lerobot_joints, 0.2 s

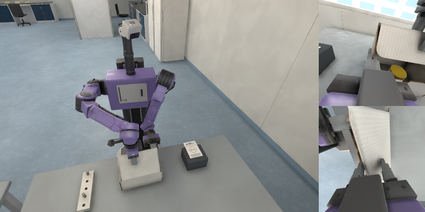R joints 106 4 76 53 -27 -116 -11, 578 -16 166, -11 -1 -99, 99 10 -11, 49. L joints 128 -8 28 124 -2 106 -51, 532 100 103, 99 11 -12, 11 -99 1, 2. Torso joints 676. Base. Camera 1100 36 867, -79 12 -60, 15 99 0
{"right_j1.pos": 105.9, "right_j2.pos": 4.1, "right_j3.pos": 75.8, "right_j4.pos": 52.6, "right_j5.pos": -26.7, "right_j6.pos": -115.9, "right_j7.pos": -10.7, "right_grip.pos": 52, "left_j1.pos": 127.6, "left_j2.pos": -8.3, "left_j3.pos": 28.2, "left_j4.pos": 123.8, "left_j5.pos": -2.2, "left_j6.pos": 105.5, "left_j7.pos": -50.7, "left_grip.pos": 2, "t1.pos": 676.1, "forward.pos": 0.0, "left.pos": 0.0, "turn_left.pos": 0.0}

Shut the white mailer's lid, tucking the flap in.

{"right_j1.pos": 106.1, "right_j2.pos": 6.3, "right_j3.pos": 75.4, "right_j4.pos": 57.5, "right_j5.pos": -32.3, "right_j6.pos": -109.8, "right_j7.pos": -11.6, "right_grip.pos": 49, "left_j1.pos": 127.8, "left_j2.pos": -8.1, "left_j3.pos": 28.4, "left_j4.pos": 123.7, "left_j5.pos": -2.0, "left_j6.pos": 105.3, "left_j7.pos": -50.8, "left_grip.pos": 1, "t1.pos": 675.7, "forward.pos": 0.1, "left.pos": 0.0, "turn_left.pos": 0.0}
